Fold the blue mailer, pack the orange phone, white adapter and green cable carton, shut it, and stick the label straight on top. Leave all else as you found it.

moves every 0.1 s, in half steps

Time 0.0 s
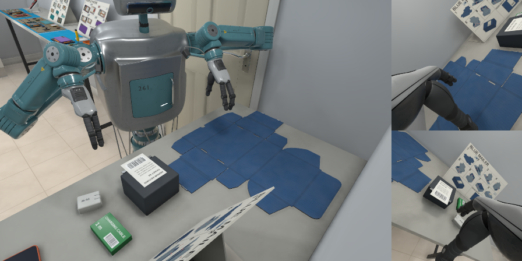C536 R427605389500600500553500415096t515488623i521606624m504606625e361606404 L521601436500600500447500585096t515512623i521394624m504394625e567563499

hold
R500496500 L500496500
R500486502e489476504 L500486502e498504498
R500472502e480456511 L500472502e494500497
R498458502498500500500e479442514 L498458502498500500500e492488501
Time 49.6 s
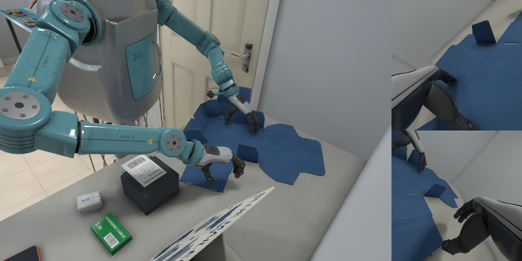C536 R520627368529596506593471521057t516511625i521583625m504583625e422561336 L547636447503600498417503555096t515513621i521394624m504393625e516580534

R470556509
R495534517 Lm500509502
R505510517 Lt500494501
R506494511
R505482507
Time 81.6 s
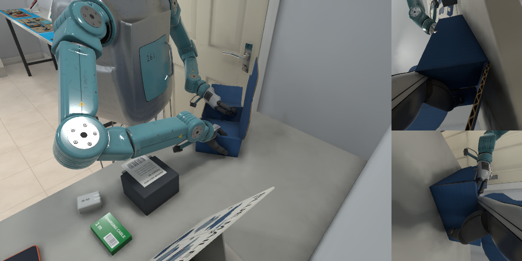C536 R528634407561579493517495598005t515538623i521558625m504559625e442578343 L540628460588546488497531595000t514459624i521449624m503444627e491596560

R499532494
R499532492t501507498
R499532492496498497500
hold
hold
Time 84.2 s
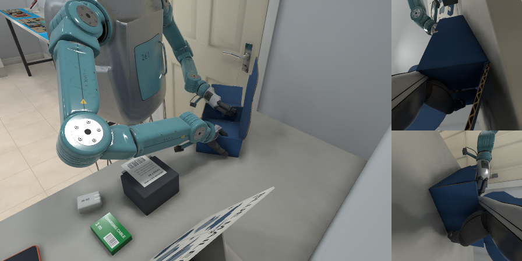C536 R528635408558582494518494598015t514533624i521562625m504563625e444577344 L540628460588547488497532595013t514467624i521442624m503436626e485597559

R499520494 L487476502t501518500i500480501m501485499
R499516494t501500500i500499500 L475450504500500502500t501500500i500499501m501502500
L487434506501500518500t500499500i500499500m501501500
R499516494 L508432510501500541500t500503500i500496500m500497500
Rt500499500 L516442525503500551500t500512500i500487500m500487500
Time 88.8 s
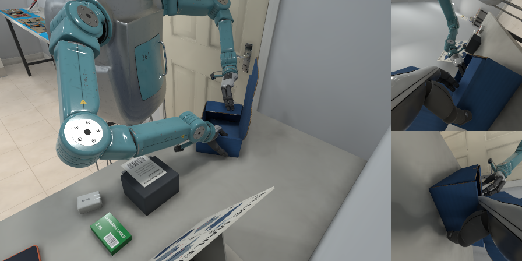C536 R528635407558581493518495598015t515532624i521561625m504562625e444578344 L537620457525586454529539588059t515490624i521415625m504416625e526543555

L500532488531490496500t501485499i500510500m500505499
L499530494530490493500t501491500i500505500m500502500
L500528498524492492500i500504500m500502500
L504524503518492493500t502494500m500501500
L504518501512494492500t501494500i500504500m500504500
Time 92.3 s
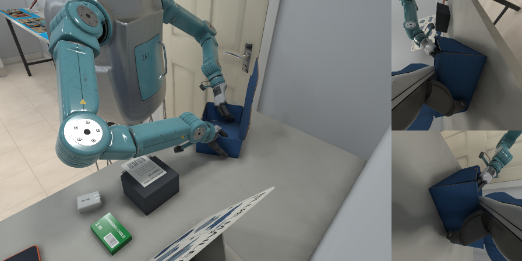C536 R528635407558581494518495598016t515531625i521562626m504562625e444577344 L539633460560578483521505598013t515467623i521439624m504439623e512573560

L502526502
L502528502m500500501
L501532504t501492498
L501532504
Lt502492498i500502500
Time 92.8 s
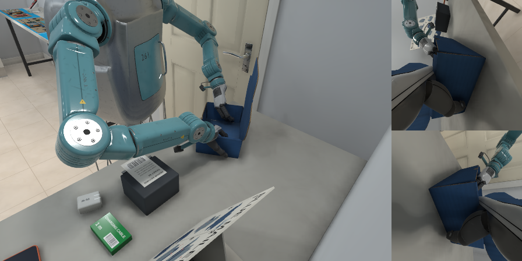C536 R528635407558581494518495598016t515531625i521562626m504562625e444577344 L538634460558580484520504598013t513468623i521441624m504439624e513574559

hold
hold
hold
L505526505499502494500
hold
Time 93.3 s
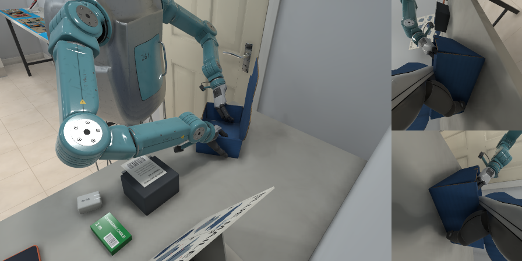C536 R528635407558581494518495598016t515531625i521562626m504562625e444577344 L538634460557581485520504598013t513468623i521441624m504439624e513573559

hold
hold
L504502509
L504484513
L502482509t502492498i500504499m500501500
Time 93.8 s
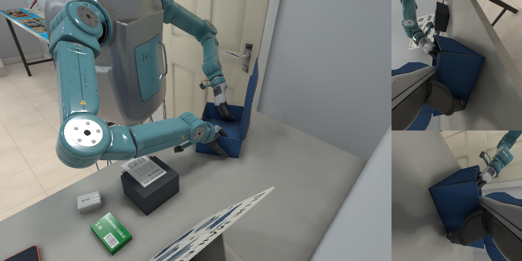C536 R528635407558581494518495598016t515531625i521562626m504562625e444578344 L539633461558580486520503598009t515464623i521440624m504439624e513572560

L502490502t500496499
L502500500t499501501i500503499
L502504502i500503499
L503510505t499500500
L503516505t501497499
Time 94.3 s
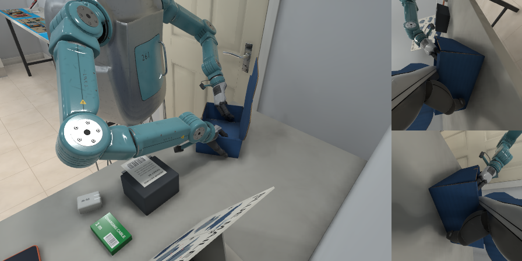C536 R528635407558581494518495598016t515531625i521562626m504562625e443577344 L539633462559579484521504598007t515462623i521440624m504439624e512573561

L503518505t501496499m500501500
L503524507t501495499i499504499m500502500
L502532509
L504538509
L504536509t502494498i500504499m500502499
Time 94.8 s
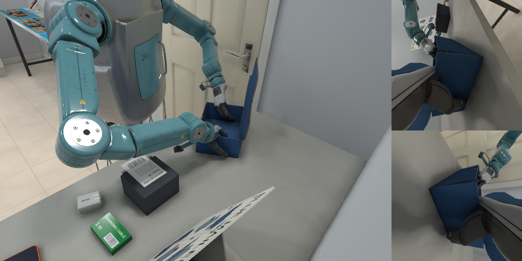C536 R528635407558581493518495598016t515531625i521562626m504562625e444578344 L538634462558580484521505598006t514463623i520442624m504441624e512573561

Lm500502500
hold
hold
Li500504499
Lt502493498
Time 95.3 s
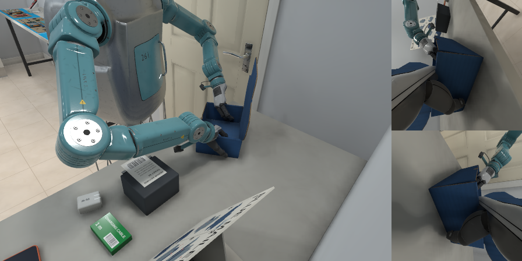C536 R528635407558581494518495598016t515531625i521562626m504562625e444578344 L538634462557581484521505598006t514462623i521442624m504441625e512573561

hold
hold
hold
Rt500498499i500502499m500503500 Lt501497499i500502499
L506528509t500501500i500499500m500499500
hold
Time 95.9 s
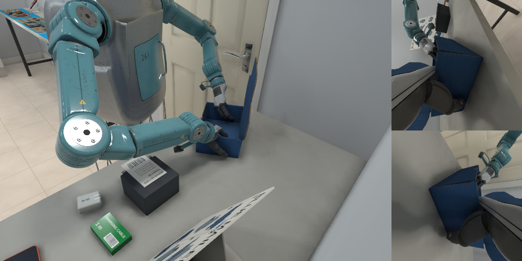C536 R528635407558581493518495598019t515530624i521564625m504564625e444578344 L538634462557581484521505598007t513463623i521442624m504441625e512573561

Rt500499500 Lt500502500i500498500m500498500
Lt500502500i500498500m500497500
Lt500503500i500497500m500497500
Lt501503500m500497500
R498514498t500496500i500504500m500503500 L506522509t501504501i500497501m500497501
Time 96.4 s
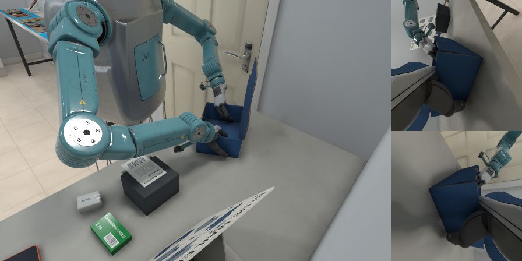C536 R528635407558581493518495598021t515529624i521564625m504565625e444578344 L538634462557581484521505598014t513467623i521438624m504437625e512573561

R500502498t500491500i500509500m500509500 L505508505t501510501i500491501m500492500
R503486496500498500500t500497500i500503500m500503500 L502490498501500496500t501505501i500496501m500497500
R501464494505500517500t500494500i500506500m500505500 L502466498501500514500t501509500i500493500m500493500
R497444493509500538500t500491500i500509500m500509500 L500444502503500537500t501511500i500490500m500490500
R493438493511500549500t500490500i500510500 L497436504507498550500t500512500i500488500m500488500
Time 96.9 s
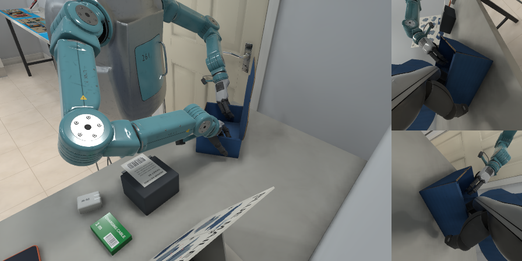C536 R528628406547588495519495598039t515520624i521574625m504574625e447573342 L538628462546588487519505598035t515478624i521428625m504427625e517565560

R493438495513502551500 L497438504507496552500e543404486
R491440496513518539500 L495438507502482543500e520432500
R487440494514536525500 L492440513497466530500e496466520
R481450480512548512500 L489450526494454521500
R478460463511552508500 L492460541493446515500
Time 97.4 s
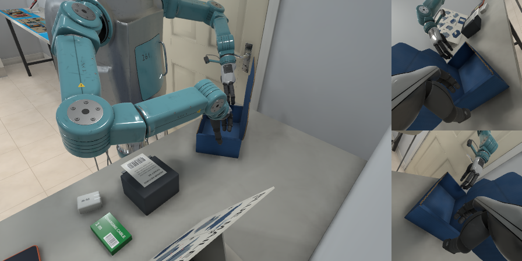C536 R523613403519598501542491590052t515513624i521580625m504580625e449564339 L535613466517598492496509600051t515486624i521420626m504419625e520551563

R478472453511554508500 L497470552494444513500
R478478451511552508500 L498478553494446511500
R483488468507534505500 L499488536497464508500
R494496487 L499496514
R500502498
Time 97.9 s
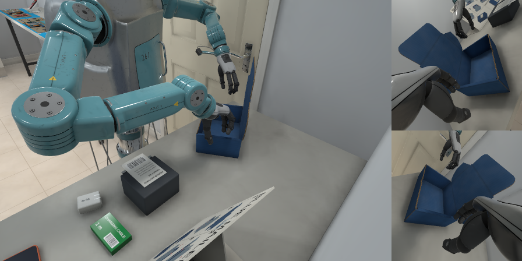C536 R519608394514599502571489570052t515513624i521580625m504580625e438559334 L534608476512599493460511591051t515486624i521420626m504419625e512552573

hold
R500500502500500500500
hold
R500502500
hold
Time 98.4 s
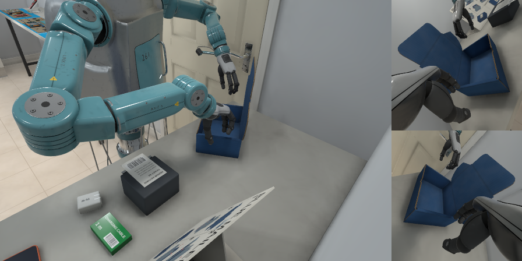C536 R519608394514599502571489570052t515513624i521580625m504580625e438560334 L535608476512599494460511591051t515486624i521420626m504419625e512552573

hold
R498502500 L498502500
R498504498 L498502502
hold
hold
hold
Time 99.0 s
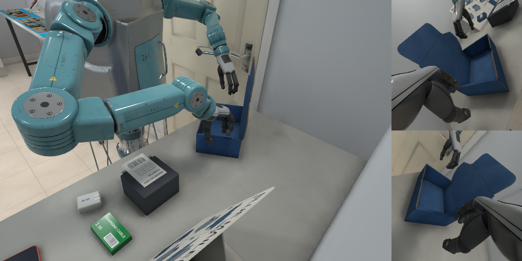C536 R519609394514599502571489570052t515513624i521580625m504580625e437560334 L534608476512599493460511591051t515486624i521420626m504419625e512552573

B497499500
B487498500
B473495500
B459493500
B449491499
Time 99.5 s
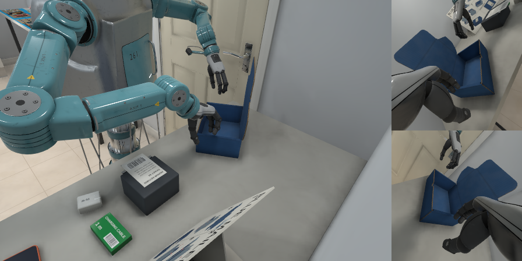C536 R505609395514599502571489570052t515513624i521580625m504580625e427560335 L521608477512599494460511591051t515486624i521420626m504419625e501552574

B444490499
B444490499
R500500500 B448491499
B456492499
B468494500
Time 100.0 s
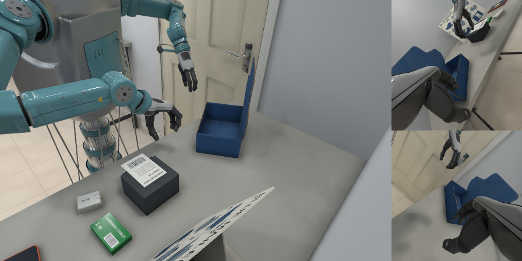C536 R478609398514599502571489570052t515513624i521580625m504580625e397560338 L494608479512599493460511591051t515486624i521420626m504419625e472552576

B482497500
hold
hold
hold
hold
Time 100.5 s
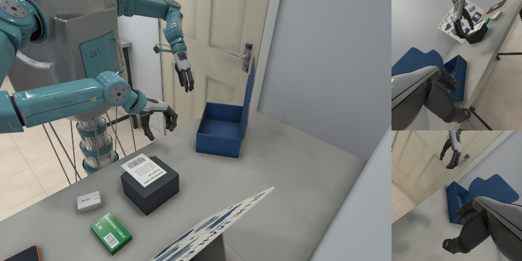C536 R474609398514599502571489570052t515513624i521580625m504580625e393560338 L490608480512599493460511591051t515486624i521420626m504419625e468552577

hold
hold
hold
R474500453500502502500t500495500i500505500m500505500
R446500407499504504500t500490500i500510500m500511500
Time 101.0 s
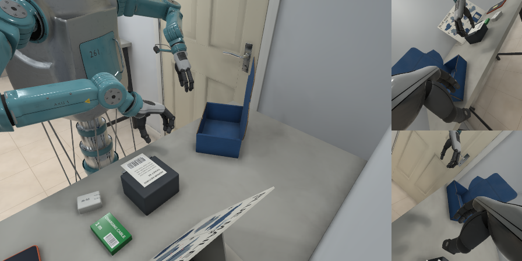C536 R471609392513599501572490569057t515511624i521583625m504583625e390558338 L490608480512599493460511591051t515486624i521420626m504419625e468552577

R430500381499504504500t500485500i500515500m500515500
R432500382501504504500t500483500i500513501m501516500
R436500383501504504500
R436500385499506506500i500506500m500506500
R434500384
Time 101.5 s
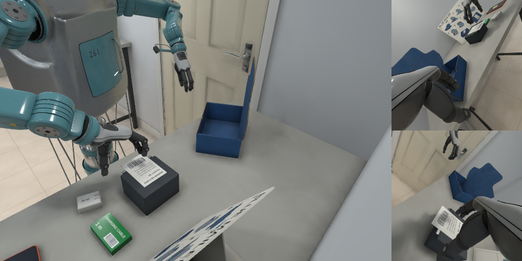C536 R455609364510599501575492566093t515492624i521599626m504601625e367540336 L490608480512599493460511591051t515486624i521420626m504419625e468552577

R434500384499504506500
R434502384499504506500
R434500384499504506500
R434500384499504504500
R433500386501504504500
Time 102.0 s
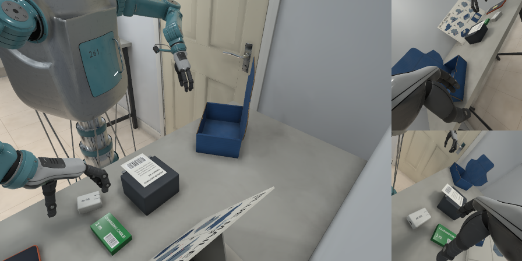C536 R437609334506600500577495563094t515492624i521602625m504601625e358530338 L490608480512599493460511591051t515486624i521420626m504419625e468552577

R433502386499504506500
R436502385499504506500
R436504385499504506500
R439516391499506506500
R457558423499506506500
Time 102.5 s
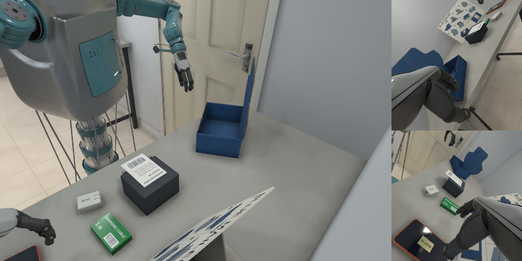C536 R420610304503600501580497560094t515492624i521602625m504601625e362535337 L490608480512599493460511591051t515486624i521420626m504419625e468552577

R477594459499504506500
R493574484
R496532497
hold
R500500502
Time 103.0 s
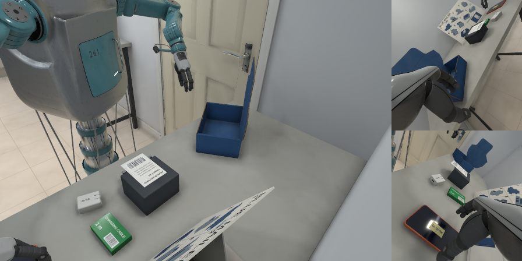C536 R417623298500600500581499558094t515492624i521602625m504601625e368544336 L490608480512599493460511591051t515486624i521420626m504419625e468552577

hold
hold
hold
R502498500
R504498499
hold
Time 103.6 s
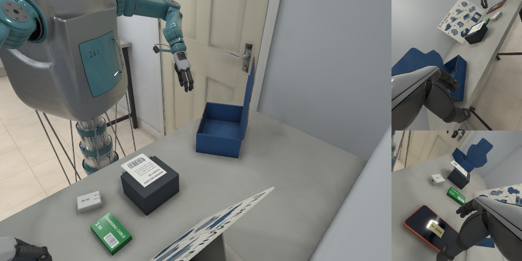C536 R417623298500600500581500558094t515492624i521602625m504601625e368544336 L490608480512599493460511591051t515486624i521420626m504419625e468552577

hold
hold
R490532519500498500500
R484562534500496500500
R487568528500496500500
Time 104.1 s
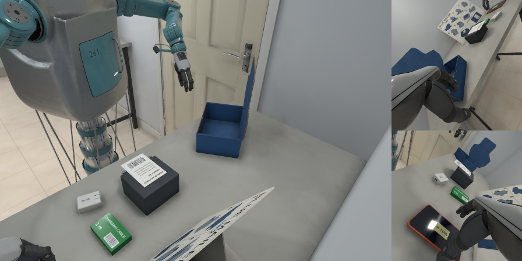C536 R416629302500600500580500559094t515492624i521602625m504601625e368544336 L490608480512599493460511591051t515486624i521420626m504419625e468552577

R496554511
R500532502
hold
hold
hold
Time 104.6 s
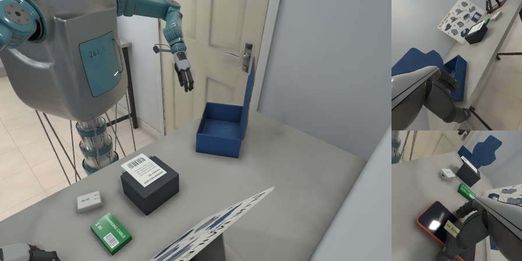C536 R415636303500600500580500560094t515492624i521602625m504601625e370549336 L490608480512599493460511591051t515486624i521420626m504419625e468552577

hold
Rt500502500i500497500m500497500
Rt500508500i500492500m500491500
Rt500511500i500489500m500488500
Rt500511500i500489500m500488500
Rt500511500i500489500m500490500
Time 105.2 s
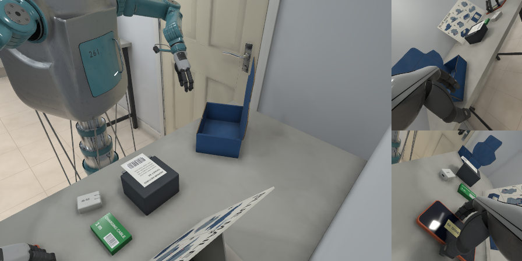C536 R415636303500600500580500560072t515502625i521590626m504589625e370548336 L490608480512599493460511591051t515486624i521420626m504419625e468552577

Rt500497500i500496500m500499500
Rt500506500m500499500
Rt501521499i500491500m500495499
Rt502534496i500483499m500490498
Rt502535496i500480499m500488499
Rt502535495i500478498m500486498
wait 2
Ri499478498
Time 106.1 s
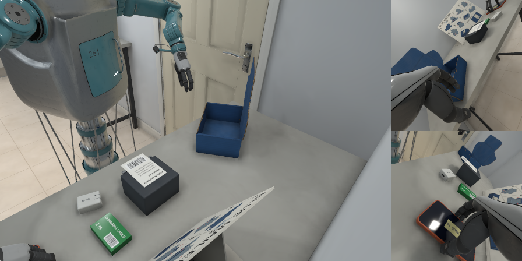C536 R415636303500600500580500560067t515506625i521587626m504588625e370548336 L490608480512599493460511591051t515486624i521420626m504419625e468552577

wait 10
R500492500
R500448500500502500500
R504398503500506500500
R518378522500510500500
R536394545500514500500e446428515
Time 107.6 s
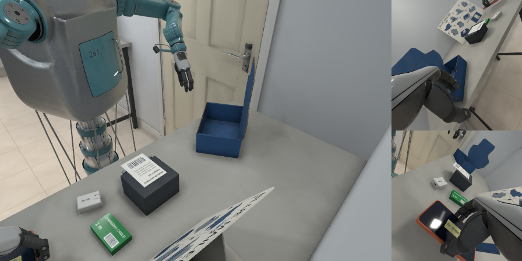C536 R416623303500600500582500558067t515506625i521587626m504587625e362536337 L490608480512599494460511591051t515486624i521420626m504419625e468552577

R560436570500518500500
R577472589502518498500
R583492601502518498500
R585498601502518500500
R585498601500516500500
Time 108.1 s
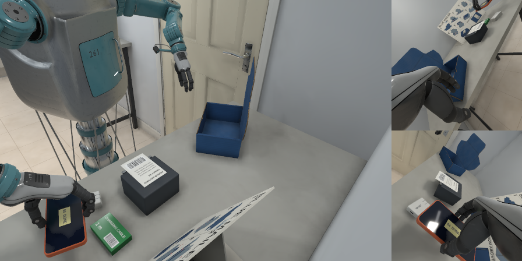C536 R435611327499600500590501543067t515506625i521587626m504587625e358529338 L490608480512599494460511591051t515486624i521420626m504419625e468552577

R585498601500516498500t501535495m501486498
R585498603502518498500
R585500603502518498500
R585500601502518498500
R586498599500518498500
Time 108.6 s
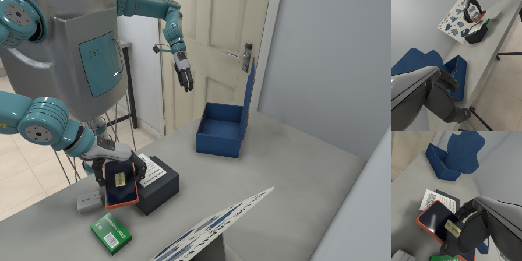C536 R457612354499600500596501529067t515506625i521587626m504588625e368541335 L490608480512599494460511591051t515486624i521420626m504419625e468552577

R587496599500518498500
R587496599500520498500
R586498599500520500500
R586498599498518500500e613580537
R586500599498516500500
